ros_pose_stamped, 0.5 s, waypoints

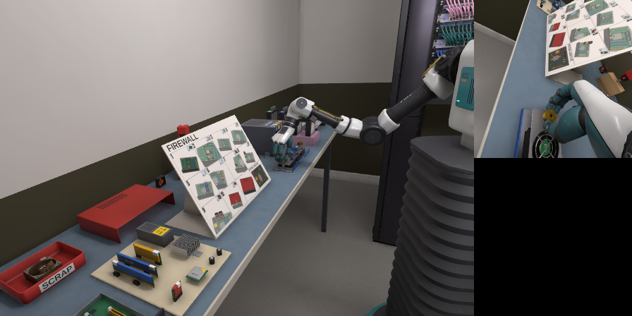R 568 -292 54, 0 0 -100, 66 75 0, 18, tips 15 31 124, 23 64 125, 6 64 125, -10 41 56, -22 41 52. Base. Camera 563 854 479, 17 -92 -34, -99 -16 -6
pose: {position: {x: 0.5681, y: -0.2916, z: 0.0536}, orientation: {x: 0.352, y: 0.936, z: -0.001, w: 0.001}}
gripper: {position: 0.0181}
thumb: {thumb_x: 0.0149, thumb_y: 0.0308, thumb_z: 0.1237}
index: {index_x: 0.0234, index_y: 0.0635, index_z: 0.1252}
middle: {middle_x: 0.0060, middle_y: 0.0644, middle_z: 0.1246}
ring: {ring_x: -0.0102, ring_y: 0.0412, ring_z: 0.0565}
little: {little_x: -0.0217, little_y: 0.0411, little_z: 0.0517}
base: {forward: 0.0000, left: 0.0000, turn_left: 0.000}

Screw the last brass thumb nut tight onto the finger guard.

pose: {position: {x: 0.5681, y: -0.2916, z: 0.0536}, orientation: {x: 0.794, y: 0.608, z: -0.001, w: -0.001}}
gripper: {position: 0.0035}
thumb: {thumb_x: 0.0163, thumb_y: 0.0483, thumb_z: 0.1182}
index: {index_x: 0.0224, index_y: 0.0538, index_z: 0.1228}
middle: {middle_x: 0.0059, middle_y: 0.0549, middle_z: 0.1205}
ring: {ring_x: -0.0101, ring_y: 0.0432, ring_z: 0.0556}
little: {little_x: -0.0216, little_y: 0.0420, little_z: 0.0508}
base: {forward: 0.0003, left: -0.0001, turn_left: 0.000}
